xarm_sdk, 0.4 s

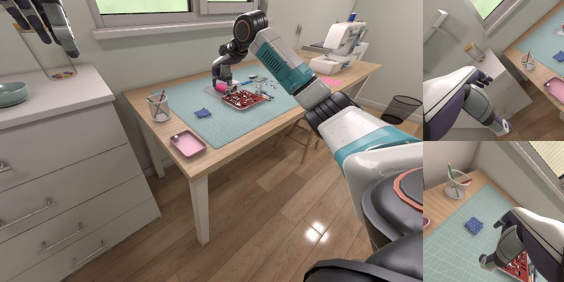R 607 -448 931, -3 0 -100, 100 -4 -3, 43, tips 15 5 122, 15 90 122, 6 36 86, -9 31 79, -18 32 70. L 523 -50 1134, 0 0 -100, -100 0 0, 93, tips 15 10 122, 21 -103 119, 4 -105 123, -13 -106 119, -28 -102 98. Camera 149 -51 1180, 60 -46 -65, -61 -79 0
right.set_servo_cartesian([607.0, -447.7, 931.4, -178.3, 0.0, 87.8])
right.set_gripper_position(391)
right.move_thumb(15.0, 5.0, 122.1)
right.move_index(15.1, 89.6, 122.1)
right.move_middle(5.8, 36.1, 86.4)
right.move_ring(-8.5, 31.5, 78.5)
right.move_little(-18.1, 32.1, 70.2)
left.set_servo_cartesian([523.3, -50.1, 1134.1, 179.9, 0.0, -89.9])
left.set_gripper_position(850)
left.move_thumb(15.0, 9.7, 122.0)
left.move_index(21.2, -103.4, 119.0)
left.move_middle(4.0, -105.0, 122.9)
left.move_ring(-12.5, -105.6, 119.4)
left.move_little(-28.4, -101.5, 98.4)

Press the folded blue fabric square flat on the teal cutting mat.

right.set_servo_cartesian([585.4, -450.6, 954.9, -178.6, 0.0, 89.6])
right.set_gripper_position(390)
right.move_thumb(14.9, 4.8, 122.5)
right.move_index(14.9, 89.6, 122.1)
right.move_middle(5.8, 36.1, 86.5)
right.move_ring(-8.5, 31.5, 77.5)
right.move_little(-17.8, 32.6, 71.1)
left.set_servo_cartesian([523.0, -50.6, 1133.9, 179.9, 0.0, -89.9])
